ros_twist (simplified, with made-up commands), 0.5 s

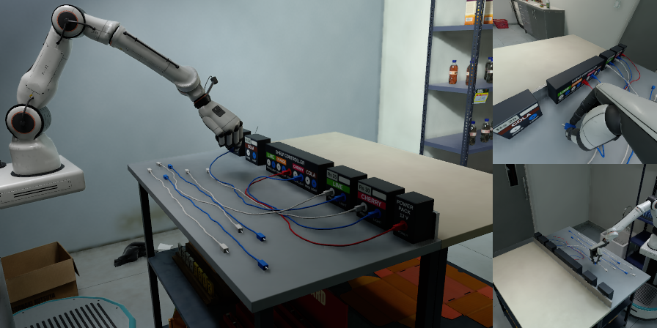R 673 -305 104, 32 26 -91, 27 -95 -18, 0, tips 22 51 176, 23 80 178, 9 64 90, -14 61 80, -31 59 72. Base. Camera -208 -1604 492, 56 78 -28, 80 -60 -4

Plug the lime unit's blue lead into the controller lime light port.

twist: {linear: {x: 0.025, y: -0.117, z: -0.027}, angular: {x: -0.16, y: -0.02, z: -0.63}}
gripper: {position: 0.000}
thumb: {thumb_x: 0.000, thumb_y: 0.000, thumb_z: 0.000}
index: {index_x: 0.000, index_y: 0.000, index_z: 0.000}
middle: {middle_x: 0.000, middle_y: 0.000, middle_z: 0.000}
ring: {ring_x: 0.000, ring_y: 0.000, ring_z: 0.000}
little: {little_x: 0.000, little_y: 0.000, little_z: 0.000}
cmd_vel: {linear: {x: 0.000, y: 0.000}, angular: {z: 0.000}}
